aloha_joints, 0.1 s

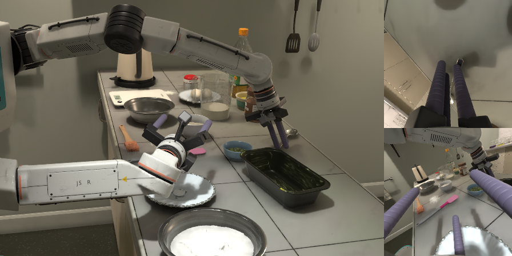R joints 72 13 106 59 138 73 -141, 669 183 135, -26 97 0, 84 23 50, 116. L joints 109 -1 -49 57 76 -56 78, 823 522 21, 38 14 -91, -86 -32 -40, 20. Torso joints 650. Camera 1198 -783 578, -44 82 -36, 88 48 4
[1.902, -0.018, -0.856, 0.988, 1.326, -0.986, 1.368, 0.17, 1.250, 0.232, 1.846, 1.026, 2.416, 1.278, -2.453, 1.00, 0.650]

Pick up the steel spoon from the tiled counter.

[1.916, -0.037, -0.869, 1.025, 1.327, -1.078, 1.407, 0.17, 1.250, 0.232, 1.846, 1.025, 2.416, 1.278, -2.452, 1.00, 0.650]
